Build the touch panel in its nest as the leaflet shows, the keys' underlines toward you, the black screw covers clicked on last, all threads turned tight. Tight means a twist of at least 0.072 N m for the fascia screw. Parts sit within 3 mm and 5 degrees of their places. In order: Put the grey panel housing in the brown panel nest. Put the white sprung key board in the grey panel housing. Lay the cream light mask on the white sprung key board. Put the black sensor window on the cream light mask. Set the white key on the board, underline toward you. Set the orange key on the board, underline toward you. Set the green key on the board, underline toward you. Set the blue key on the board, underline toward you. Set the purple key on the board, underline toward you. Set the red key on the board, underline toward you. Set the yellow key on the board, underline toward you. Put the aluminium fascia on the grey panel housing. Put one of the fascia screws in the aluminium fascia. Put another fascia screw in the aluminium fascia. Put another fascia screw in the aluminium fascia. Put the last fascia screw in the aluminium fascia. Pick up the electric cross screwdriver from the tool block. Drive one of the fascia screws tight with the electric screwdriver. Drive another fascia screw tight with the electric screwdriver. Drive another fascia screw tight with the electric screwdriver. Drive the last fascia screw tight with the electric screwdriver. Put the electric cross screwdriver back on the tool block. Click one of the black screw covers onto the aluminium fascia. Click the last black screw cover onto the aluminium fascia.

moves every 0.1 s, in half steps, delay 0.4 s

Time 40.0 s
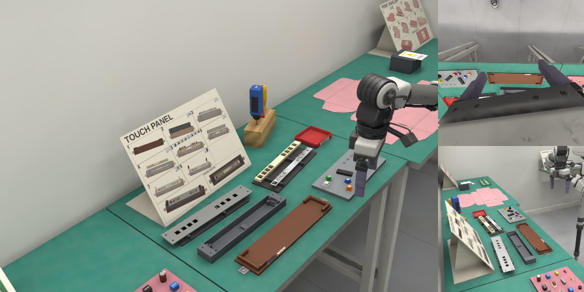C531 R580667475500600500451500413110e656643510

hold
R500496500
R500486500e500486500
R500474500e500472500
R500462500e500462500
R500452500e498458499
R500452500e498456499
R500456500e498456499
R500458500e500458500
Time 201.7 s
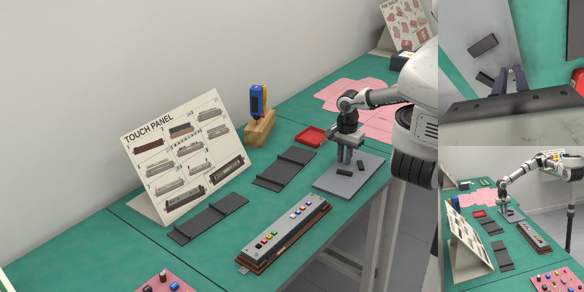C531 R597728586500600500427500568018e660636531

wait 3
R500490500
R500468500
R488448484
R463440455
R440448427
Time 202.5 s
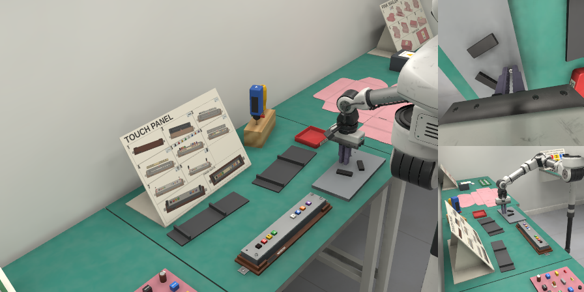C531 R597727586500600500427500568008e660635531

R424464407
R414478397
R413490395
R412494394
R413496392
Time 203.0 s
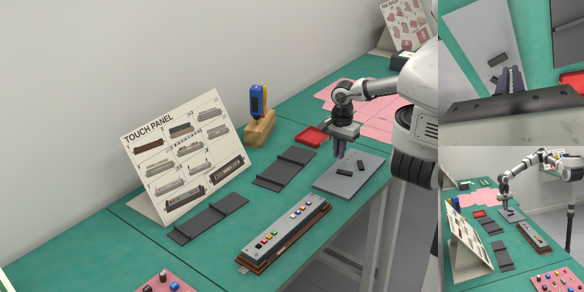C531 R585714572500600501427500568008e659625529

R413498392
R413498395
R413498395
R414498394499502501500
R413496395
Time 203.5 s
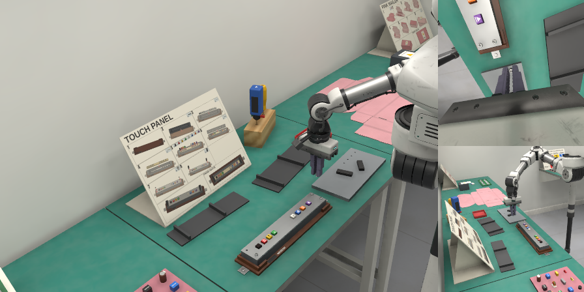C531 R564712545501600501427500568008e649621535

R413496395
R412498394
R413500395
R414500397e363520497
R417504400
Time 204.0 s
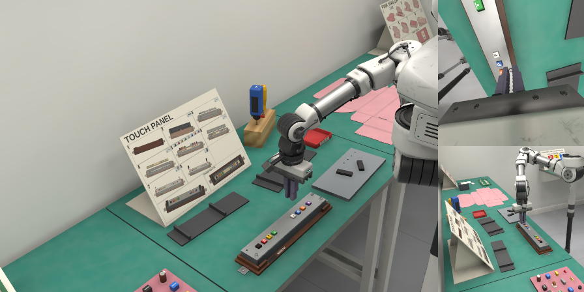C531 R537711514500600500428500569008e615622547

R427508410
R440514427
R458518449
R474520469
R488518484
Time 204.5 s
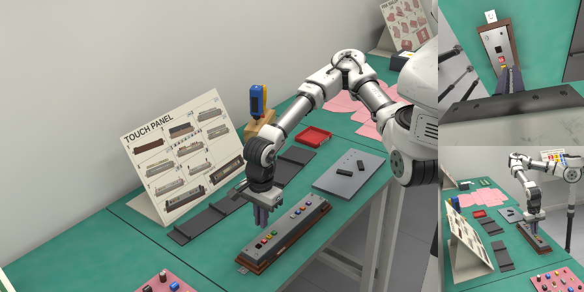C531 R514712486500600500428500569008e577626545

R493514493
R497508497
hold
hold
hold
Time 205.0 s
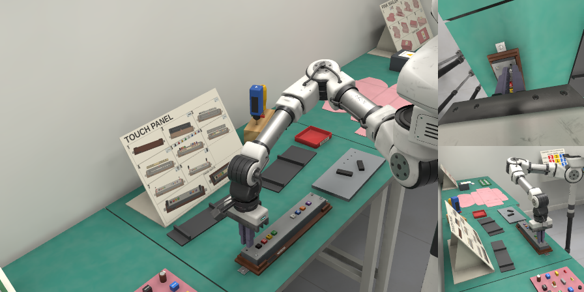C531 R507717478500600500428500569008e566630541

R499506501
R499510501
R500512500500498500500
R500512500
R500510500
R500508500
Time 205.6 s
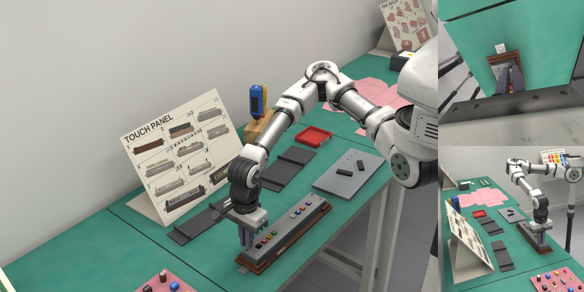C531 R507718478500600500428500569008e565631541

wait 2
R501506499
R503504500
hold
R501504501
R500504503
R497504503
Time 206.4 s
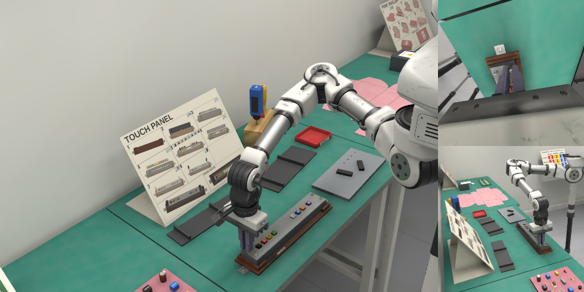C531 R507720478499600500427499568008e565632541

R496504501
R496504498
R497504497
R500504497
R503504497
hold
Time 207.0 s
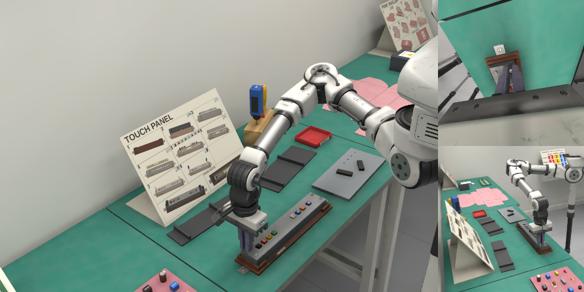C531 R507720478500600500427500568008e564632541

R503504500
R501504501
hold
R501506501
hold
hold
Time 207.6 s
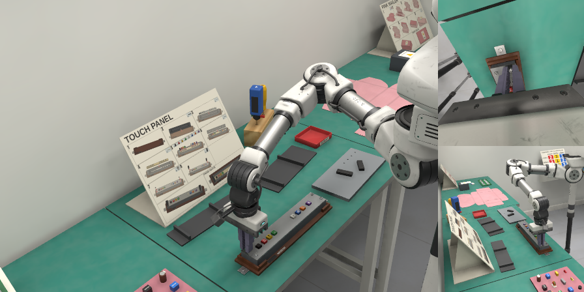C531 R507720478499600500427500568008e564632541

R501506504
R500504506
R498504504
R496504501
R497504497
R499504496
R502504496
R504504496
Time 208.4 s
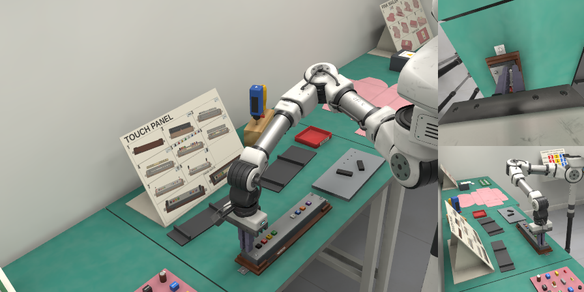C531 R507720478500600500427500568008e564632541

R506504500
R506504503
R503504506
R500504506
R499500501
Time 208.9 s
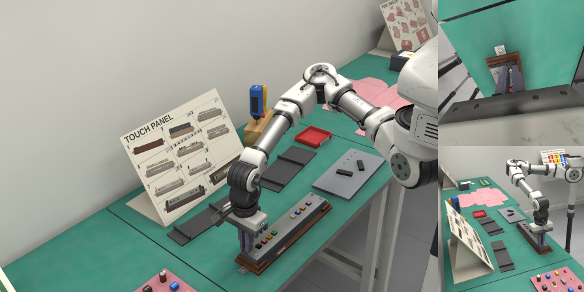C531 R507720478499600500427499568008e564632541

R497500500
R496500498
hold
R497502500
hold
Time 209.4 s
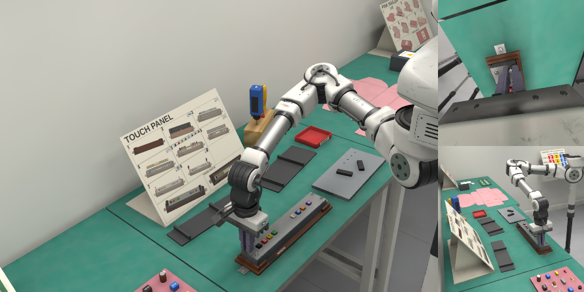C531 R507721478500600500427500568008e565632541

hold
R499502501500500500507
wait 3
R499496499
R500490500
R500486500
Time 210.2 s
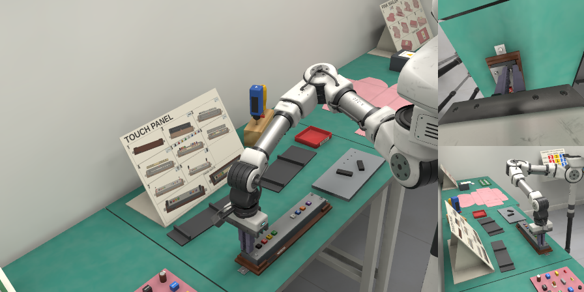C531 R507721478500600500427500568015e564632541

R500484500
R500486500
hold
hold
R500500500
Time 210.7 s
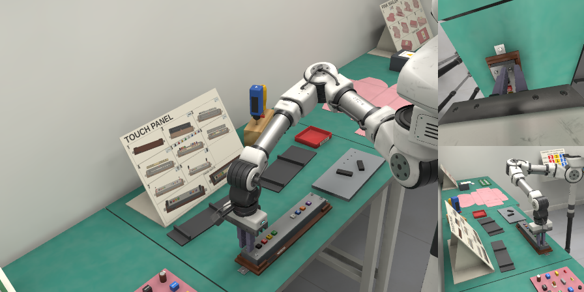C531 R507719478500600500427500568015e565631541

hold
R498494510500500500540
R496482525500500500540
R491470549500496500540
R486460579500492500540
R480452601500486500540
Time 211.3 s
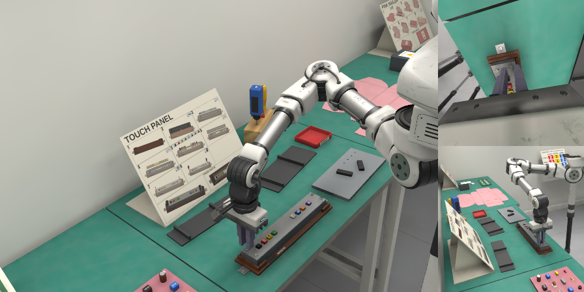C531 R507717478500600500427500568015e566630541

R478450611500482500531
R479450615500480500500
R479450618500480500500
R478452620501478501500
R478452620503478500500
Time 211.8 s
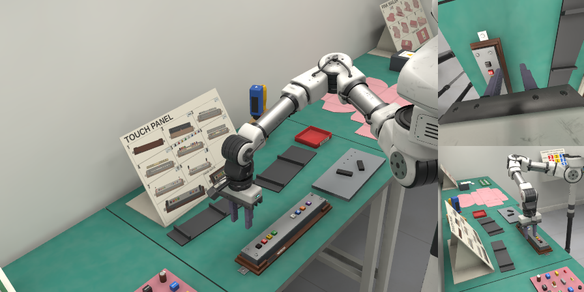C531 R503707498500600500422500562052e578625545

R478452617501480499500
R479452615500480500500
R479456607501482501500
R481462591501488501500
R488472569501494499500
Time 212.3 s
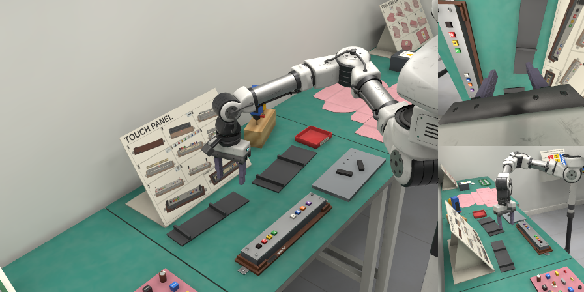C531 R498693530500600500411500546062e586623547

R491482546
R493490525
R498496510
R500498503501500501500
R500500500
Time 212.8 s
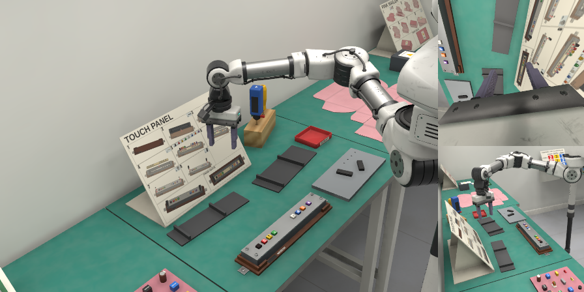C531 R494683555500600499406501535062e583623546

hold
B500499500
B501495500
B502489500
B503483500
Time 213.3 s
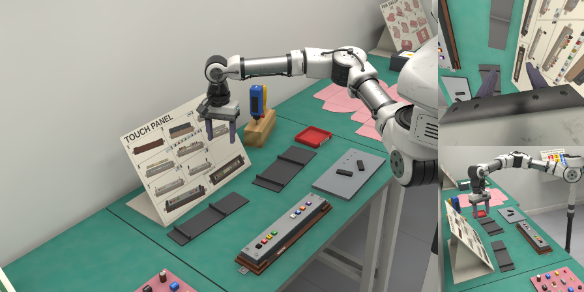C531 R493682557500600500406500535062e583623546

B503477500
B504472500
B505468500
B506465500
B506462500
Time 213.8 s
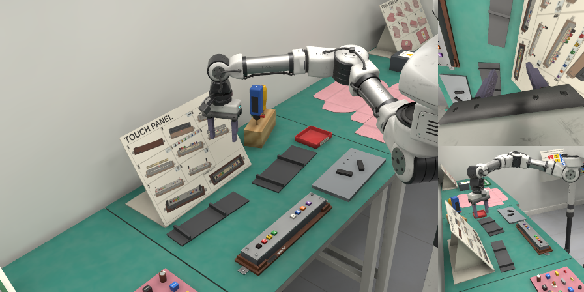C531 R496682562500600500406500535062e587623552

B506460500
B506459500
B507459500
B507460500
B506461500
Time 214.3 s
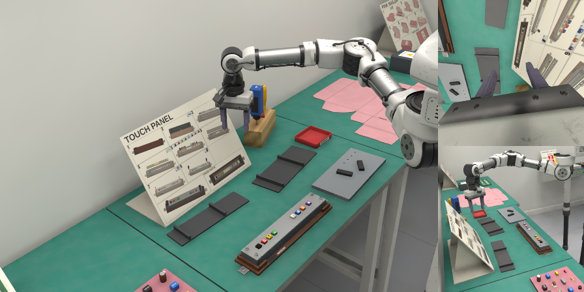C531 R507682577500600500406500535062e598623568

B506462500
B505465500
B505469500
B504474500
B503479500
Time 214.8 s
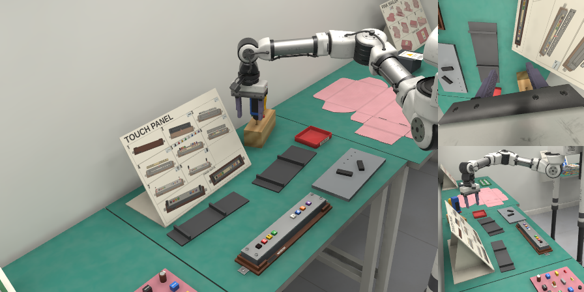C531 R520682596500600500406500535062e610623587

B503484500
B502489500
hold
hold
hold
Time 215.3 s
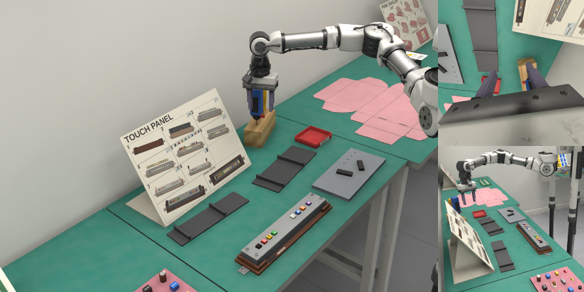C531 R528682608500600500406500535062e618623598

hold
hold
hold
hold
R498482513e497486500
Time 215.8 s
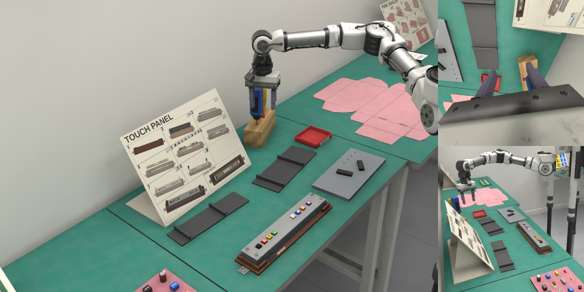C531 R529682610500600500406500535062e619623599

R495464532
R491452558
R487448577
R486450582
R488462572
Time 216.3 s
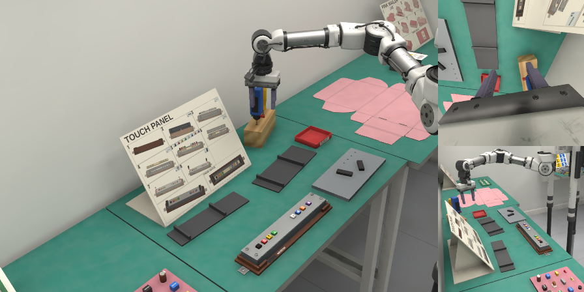C531 R529679612500600500406500535062e618621599

R491480558
R493498545
R495514530
R498520515
R498514504
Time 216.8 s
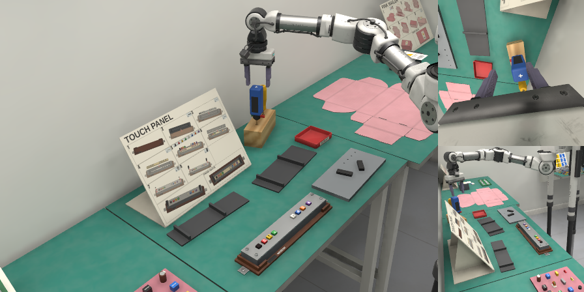C531 R526667631500600499406500535062e607620595

hold
hold
hold
R500518503500502500500
R501538504500504500500
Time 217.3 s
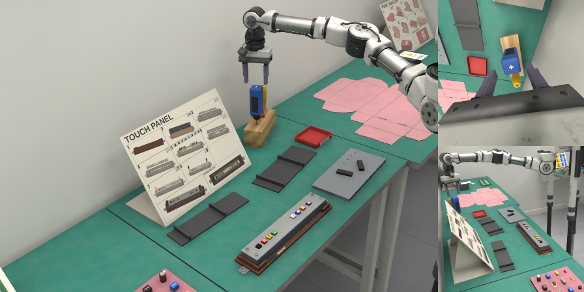C531 R525670637500600500406500535062e604622594

R501560504
R500572503
R500576500
R500566500
R501546501
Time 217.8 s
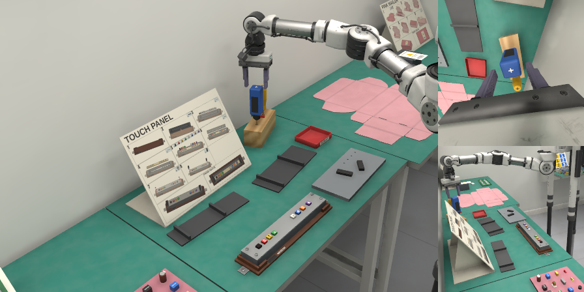C531 R525676637500600500407500537062e605624595

R500526500
R500510500
hold
hold
hold
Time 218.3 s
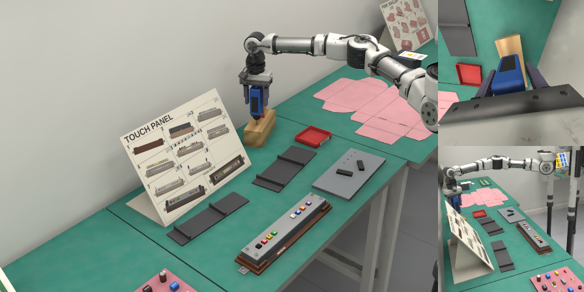C531 R525693637500600500407500537062e606633597

R499500499500500500460
R499500499500500500460
R500500500500500500460
hold
R500500500500500500460
R500500500500500500460
R500500500500500500490
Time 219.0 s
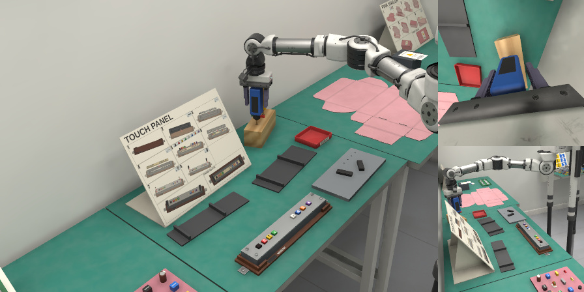C531 R525693637500600500407500537060e606633597

R500500500500500500490
R500488500500500500490
R500466500
R501440499
R501418499
R503422492
R506442480
